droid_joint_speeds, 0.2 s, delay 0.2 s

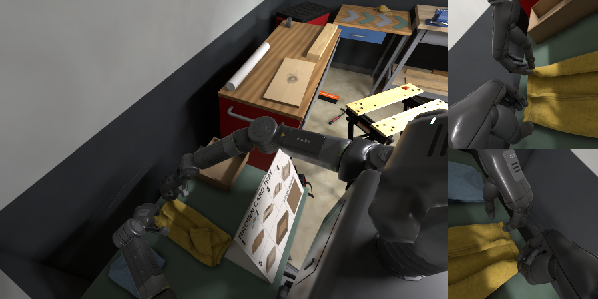R joints 76 7 -115 49 98 -25 3, 596 11 850, -4 3 -100, 76 65 -1, 0, tips 15 45 122, 21 58 125, 4 55 124, -13 53 122, -27 55 109. L joints 39 14 -29 60 54 -57 -47, 590 121 838, 11 -3 -99, -58 81 -9, 29, tips 15 -25 124, 21 -69 126, 4 -69 126, -12 -69 122, -28 -71 110. Torso joints 395. Base. Camera 135 215 1689, 41 -50 -76, -80 -60 -2

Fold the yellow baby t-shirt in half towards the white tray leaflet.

[0.00, 0.00, 0.00, 0.00, 0.00, 0.00, 0.00, 1.00, 0.000, 0.000, 0.000, 0.000, 0.000, 0.000, 0.000, 0.000, 0.000, 0.000, 0.000, 0.000, 0.000, 0.000, 0.000, -0.01, -0.03, 0.00, -0.12, 0.03, 0.08, -0.10, 0.66, 0.000, 0.000, 0.000, 0.000, 0.000, 0.000, 0.000, 0.000, 0.000, 0.000, 0.000, 0.000, 0.000, 0.000, 0.000, 0.000, 0.000, 0.000, 0.00]
